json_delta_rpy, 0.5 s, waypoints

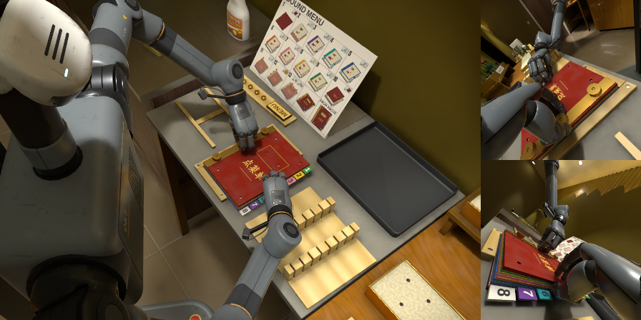R 425 261 42, 7 64 -77, 8 76 64, 12, tips 17 32 123, 25 61 125, 6 61 124, -14 61 121. L 369 429 48, 1 1 -100, -34 94 0, 16, tips 19 -30 123, 25 -63 123, 6 -62 123, -13 -42 57. Base. Camera 261 -395 1042, 8 61 -79, 99 -13 -1

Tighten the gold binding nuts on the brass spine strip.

{"right": {"position": {"x": -0.8, "y": 0.5, "z": -0.4}, "rotation": {"roll": 0.1, "pitch": 0.0, "yaw": 0.0}, "grip": 0.11, "thumb": {"thumb_x": 1.0, "thumb_y": 1.8, "thumb_z": -0.1}, "index": {"index_x": -0.2, "index_y": 0.6, "index_z": -0.1}, "middle": {"middle_x": 0.0, "middle_y": -0.7, "middle_z": 0.0}, "ring": {"ring_x": 0.4, "ring_y": -0.7, "ring_z": 0.0}}, "left": {"position": {"x": -1.2, "y": -0.6, "z": -0.1}, "rotation": {"roll": 0.1, "pitch": 0.6, "yaw": -1.9}, "grip": 0.01, "thumb": {"thumb_x": 2.0, "thumb_y": -34.9, "thumb_z": -16.4}, "index": {"index_x": -0.9, "index_y": 15.9, "index_z": -6.0}, "middle": {"middle_x": 0.0, "middle_y": 15.9, "middle_z": -7.9}, "ring": {"ring_x": 0.2, "ring_y": 0.7, "ring_z": 0.4}}}
